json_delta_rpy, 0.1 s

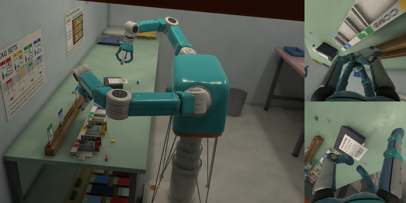R 437 -335 186, 19 16 -97, -98 0 -19, 13, tips 0 -13 111, 94 0 111, 0 13 111, -96 0 108. L 555 47 124, 3 -56 -83, 2 83 -56, 3, tips 0 9 121, 7 0 122, 0 -7 123, -5 0 124. Base. Camera 228 1302 788, 0 -89 -46, -100 -5 8

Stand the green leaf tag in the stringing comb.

{"right": {"grip": 0.11}, "left": {"position": {"x": -12.7, "y": 2.9, "z": -5.7}, "rotation": {"roll": 5.0, "pitch": -4.5, "yaw": -4.7}, "grip": 0.00}}
